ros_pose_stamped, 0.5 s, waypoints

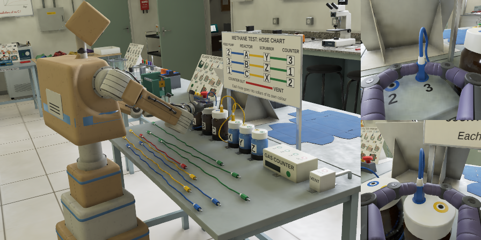R 628 -28 158, 96 29 0, 29 -96 0, 7, tips 0 -14 130, 0 10 131. L 667 166 95, 88 -48 -1, -48 -88 0, 7, tips 0 13 130, 0 -11 131. Base. Camera -549 -1544 629, 53 80 -28, 82 -57 -7
right_pose: {position: {x: 0.6284, y: -0.0280, z: 0.1579}, orientation: {x: -0.701, y: -0.102, z: -0.698, w: 0.103}}
right_gripper: {position: 0.0073}
right_thumb: {thumb_x: 0.0000, thumb_y: -0.0135, thumb_z: 0.1303}
right_index: {index_x: 0.0000, index_y: 0.0104, index_z: 0.1308}
left_pose: {position: {x: 0.6666, y: 0.1658, z: 0.0947}, orientation: {x: 0.688, y: -0.174, z: 0.683, w: 0.175}}
left_gripper: {position: 0.0073}
left_thumb: {thumb_x: 0.0000, thumb_y: 0.0130, thumb_z: 0.1302}
left_index: {index_x: 0.0000, index_y: -0.0108, index_z: 0.1313}
base: {forward: 0.0000, left: 0.0000, turn_left: 0.000}

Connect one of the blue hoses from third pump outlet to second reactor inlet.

right_pose: {position: {x: 0.6295, y: -0.0281, z: 0.1596}, orientation: {x: -0.700, y: -0.102, z: -0.700, w: 0.103}}
right_gripper: {position: 0.0000}
right_thumb: {thumb_x: 0.0000, thumb_y: 0.0008, thumb_z: 0.1205}
right_index: {index_x: 0.0000, index_y: -0.0121, index_z: 0.1144}
left_pose: {position: {x: 0.6662, y: 0.1659, z: 0.0964}, orientation: {x: 0.687, y: -0.174, z: 0.684, w: 0.175}}
left_gripper: {position: 0.0000}
left_thumb: {thumb_x: 0.0000, thumb_y: -0.0010, thumb_z: 0.1207}
left_index: {index_x: 0.0000, index_y: 0.0117, index_z: 0.1147}
base: {forward: 0.0003, left: 0.0003, turn_left: 0.000}
